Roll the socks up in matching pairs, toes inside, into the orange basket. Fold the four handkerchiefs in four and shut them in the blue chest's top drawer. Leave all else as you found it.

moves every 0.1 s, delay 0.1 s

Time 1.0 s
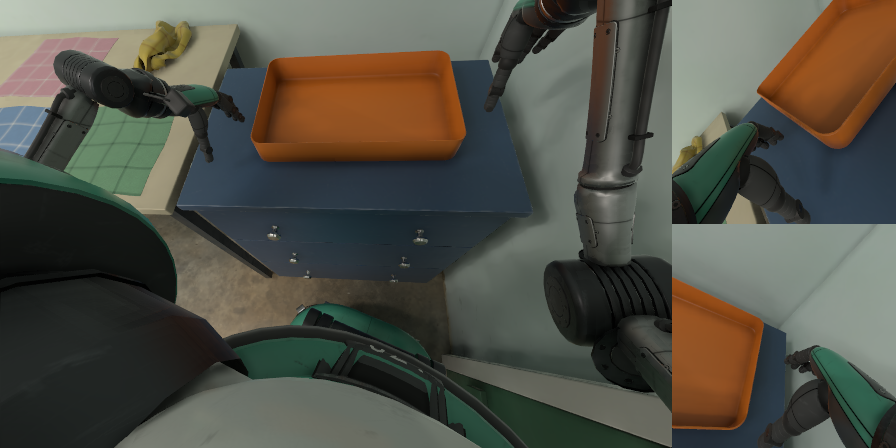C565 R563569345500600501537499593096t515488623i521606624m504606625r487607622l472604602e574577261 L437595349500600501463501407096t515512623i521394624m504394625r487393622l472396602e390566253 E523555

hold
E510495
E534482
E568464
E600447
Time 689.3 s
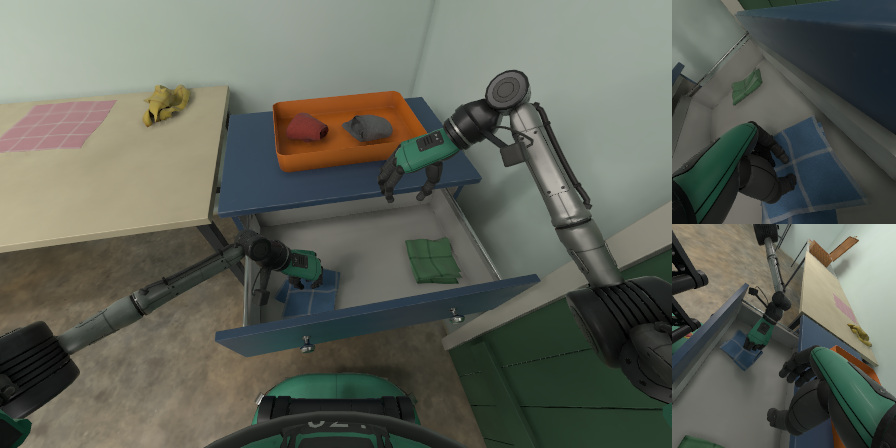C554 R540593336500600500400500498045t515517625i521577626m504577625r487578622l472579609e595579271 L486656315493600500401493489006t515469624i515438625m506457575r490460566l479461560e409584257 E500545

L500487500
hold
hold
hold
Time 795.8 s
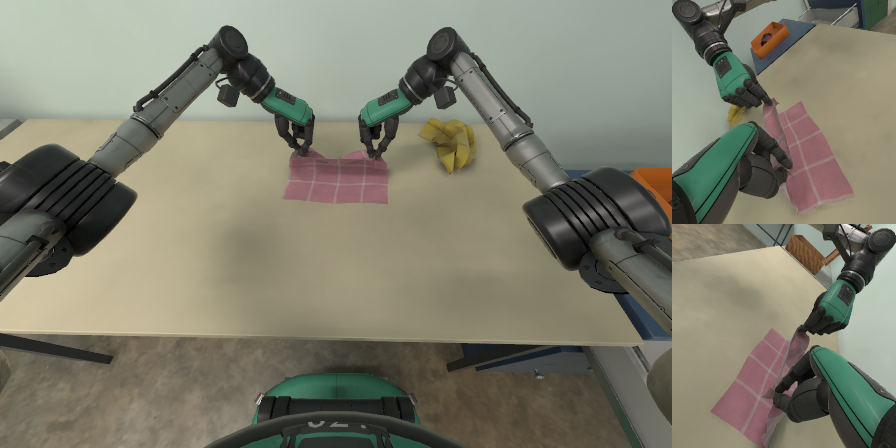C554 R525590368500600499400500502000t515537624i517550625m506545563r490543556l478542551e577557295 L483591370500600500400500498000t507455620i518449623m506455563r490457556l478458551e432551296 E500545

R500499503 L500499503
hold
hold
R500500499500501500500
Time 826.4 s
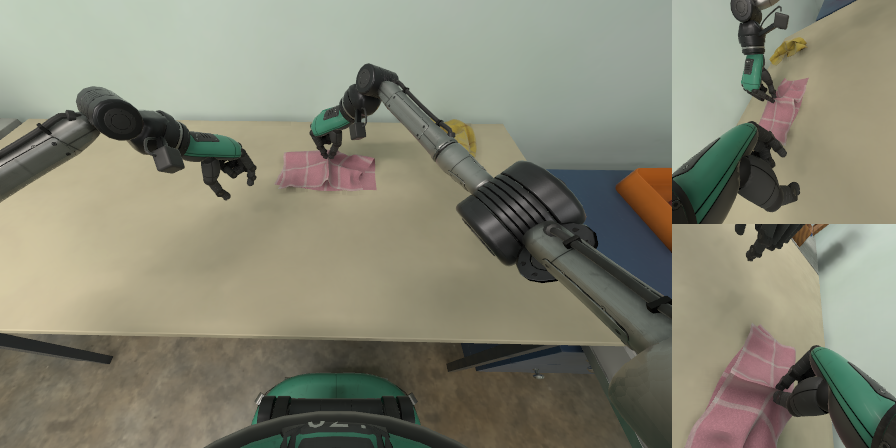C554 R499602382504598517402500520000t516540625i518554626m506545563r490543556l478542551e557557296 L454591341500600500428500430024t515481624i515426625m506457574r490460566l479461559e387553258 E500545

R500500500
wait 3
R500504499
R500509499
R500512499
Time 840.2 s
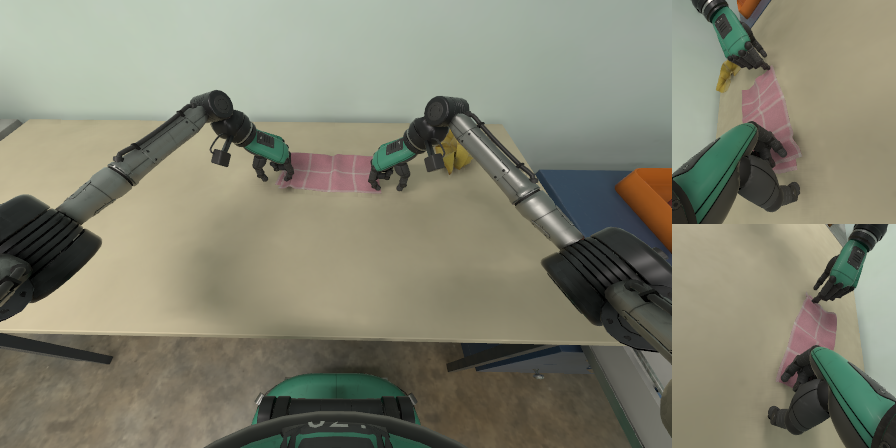C554 R537612363518598507403517518024t515519625i515573625m507543574r490540566l479539560e588571283 L465613371486598516402488486024t515481624i515426626m506457574r490460566l479461559e417561287 E500545

R500500499i500501501 L499504499
R500501495 L499503493i500498500
R500502490 L499503488
R500502487 L499503485
R500502486i500501500 L500503485
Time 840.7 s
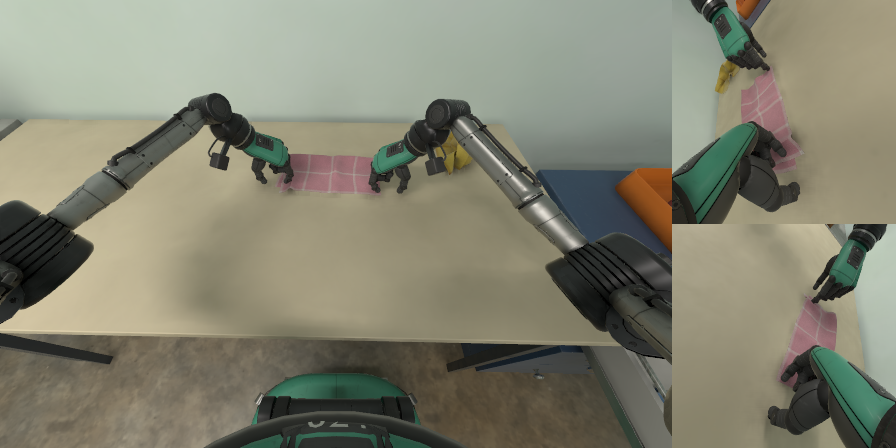C554 R537612360518598508403517518024t515519625i515573626m507543574r490540566l479539560e589572282 L465613368486598516402488486025t515481624i515425626m506457574r490460566l479461559e415562285 E500545

R500503487 L499504485
R500503487 L499504485
R500502487 L499504485
R500503487 L499504485i501500500
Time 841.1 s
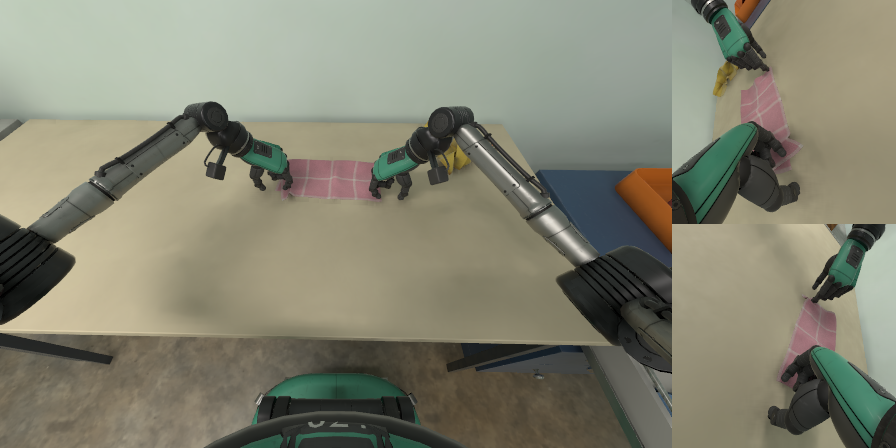C554 R537613355518598508403516518024t515519625i515574625m507543574r490540566l479539560e592574278 L465613362486598516402488486025t515481624i514425625m506457574r490460566l479461559e411563281 E500545

R500503487 L500504485
R500503486i501502500 L499504485
R500503486 L499504485
R500503486 L499504484
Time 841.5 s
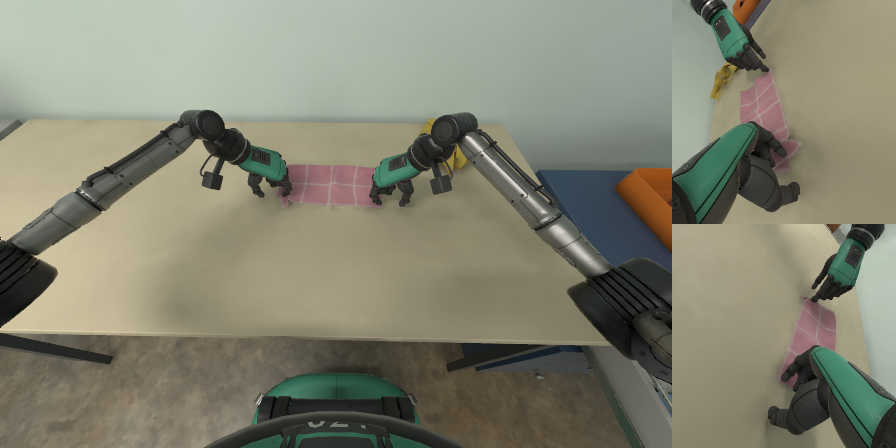C554 R537613349518598508403516518024t515519625i515574625m507543574r490540566l479539560e595575275 L465613357486598516402488486025t515481624i515425625m506457574r490460566l479461559e407564277 E500545

R500503487 L500504484
R500503487 L499505485
R500503487 L499504485
R500503486 L499504485
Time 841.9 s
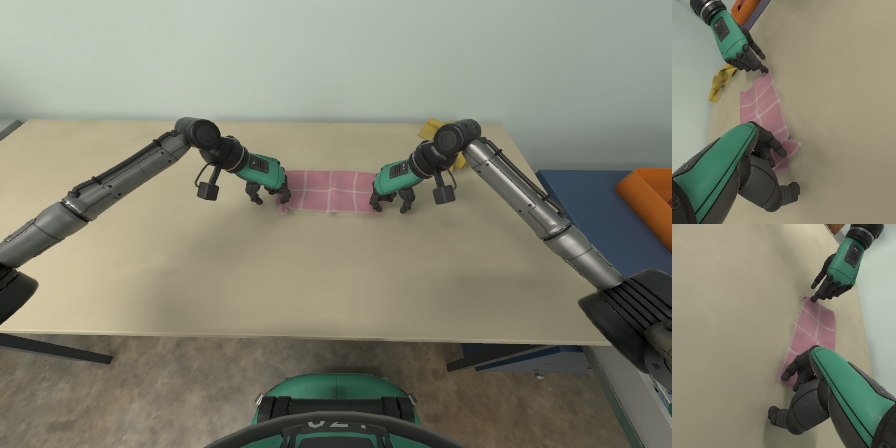C554 R537613344518598508403516518025t515519625i515575625m507543574r490540566l479539560e598576272 L465613351486598516402488486024t515481624i515426625m506457574r490460566l479461559e403564274 E500545

R500503486i501501501 L500504485
R500503486 L499504484
R500503487 L499504484i501499501
R500503487 L499504485
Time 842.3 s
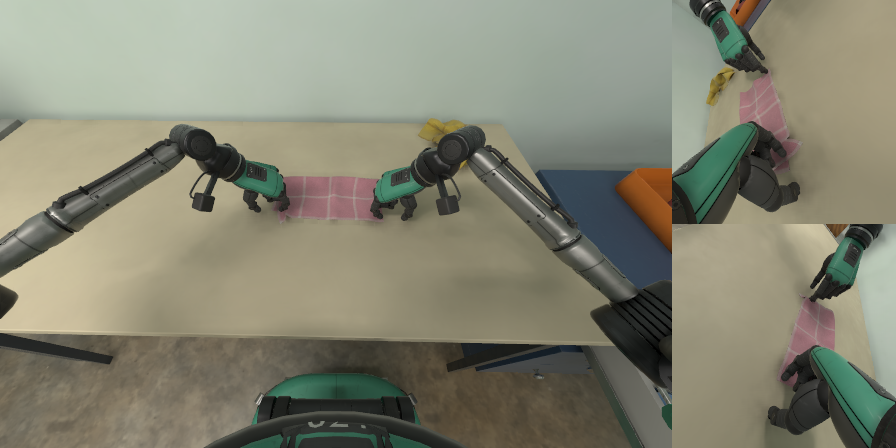C554 R537613339518598508403516519025t515519625i515575625m507543574r490540566l479539560e601577268 L465613345486598516402488486024t515481624i515426625m506457574r490460566l479461559e399564270 E500545

R500503486 L499504485
R500503486 L499505485
R500503487 L499504484i502499500
R500503488 L499504486
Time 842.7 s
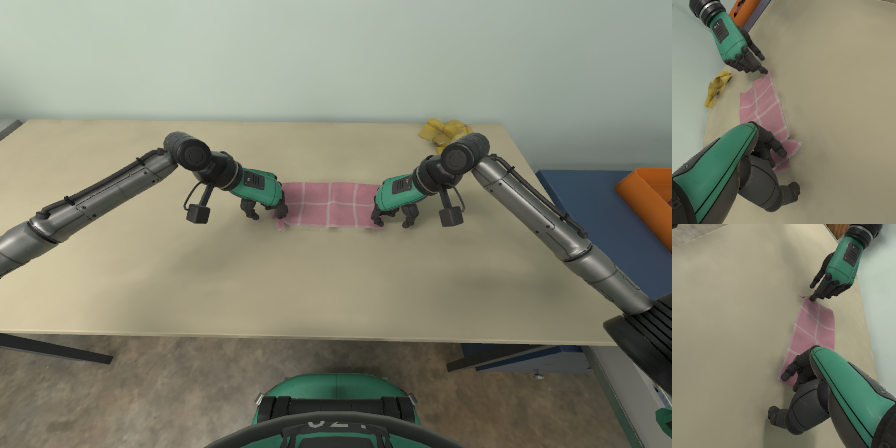C554 R536613333518598508403516519025t515519625i515575626m507543574r490540566l479539560e604577265 L465613339486598516402488486024t515481624i515426626m506457574r490460566l479461559e396563266 E500545

L499504491
R501503497
hold
Li500499501
R500503499499499499500i501500500 L500503499
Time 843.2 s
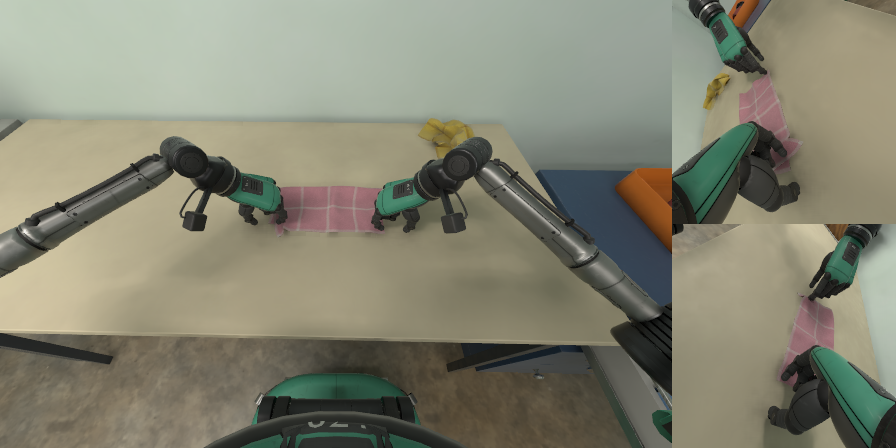C554 R536613331518598508403516519025t515519625i515575626m507543574r490540566l479539560e605577263 L465613336486598516402488486024t515481624i516426625m506457574r490460566l479461559e394563264 E500545

L499500499
L498496499
R501503499499500499500 L498493500
R501503499 L500491499
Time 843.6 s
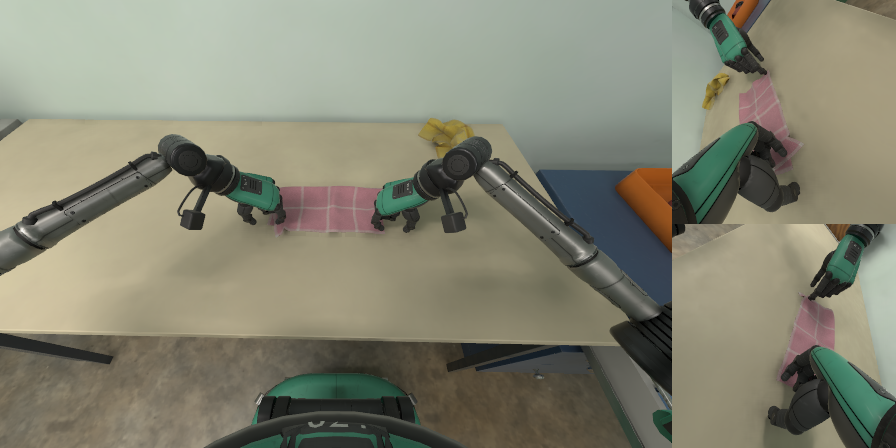C554 R536613331518598508403516518024t515519625i515574625m507543574r490540566l479539560e605577263 L465612336485598515402488486025t515481624i516425626m506457574r490460566l479461559e394562264 E500545

L501495493i499501499
L502499488
L501501485
L501502487
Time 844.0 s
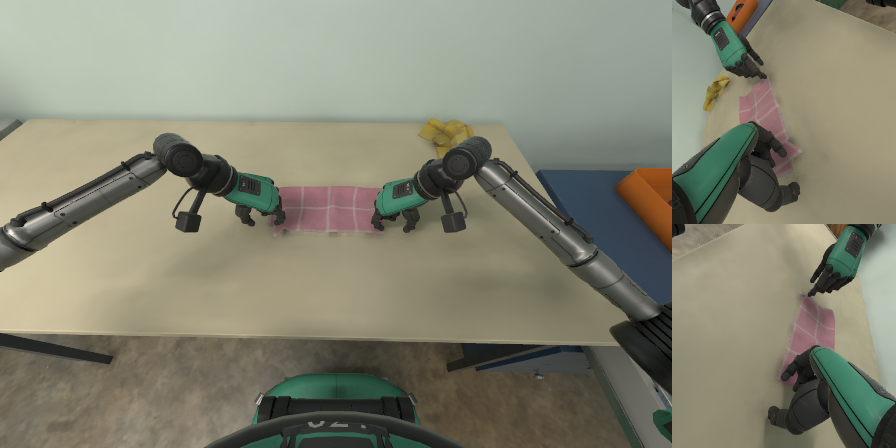C554 R536613331518598508403516518025t515519625i515575625m507543574r490540566l479539560e605577263 L465610333485598516402487486024t515481624i515426625m506457574r490460566l479461559e393561263 E500545

L501505493
L501508498
Ri500499500 L500509500
L500507500
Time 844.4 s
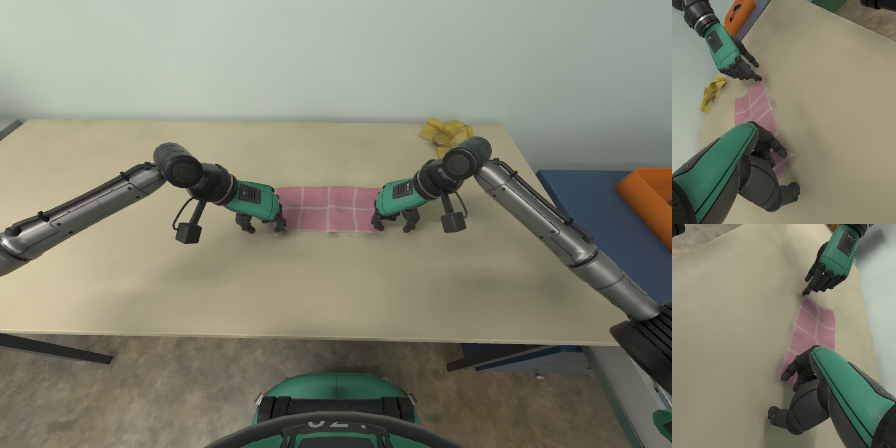C554 R536613331518598508403516518025t515519625i515575625m507543574r490540566l479539560e605577263 L465612330485598515402487486024t515481624i515426625m506457574r490460566l479461559e392561261 E500545

L500504500
hold
Li500498501
hold
L499503500
L499502500
L498502500i501497500
L497501501
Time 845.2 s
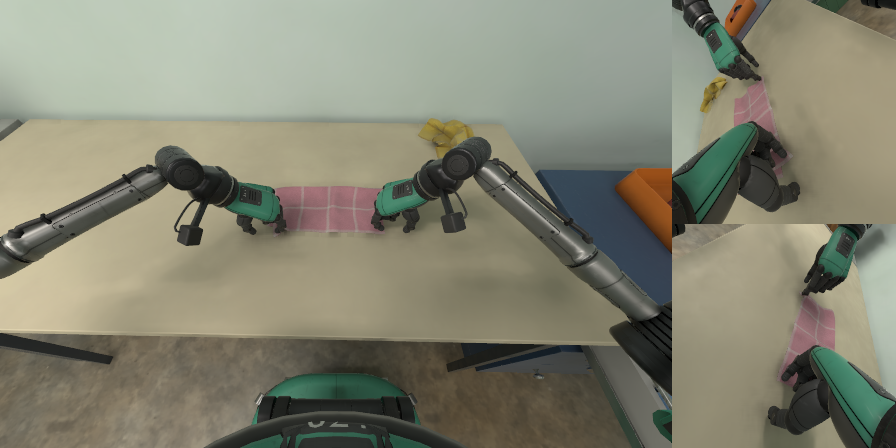C554 R536613331518598508403516518024t515519625i515574625m507543574r490540566l479539560e605577264 L465613330486598516402488486024t515481624i515427625m506457574r490460566l479461559e392562261 E500545

L495501503i501497500
L493501504
L493500504
Ri501499501 L493500504i500501500
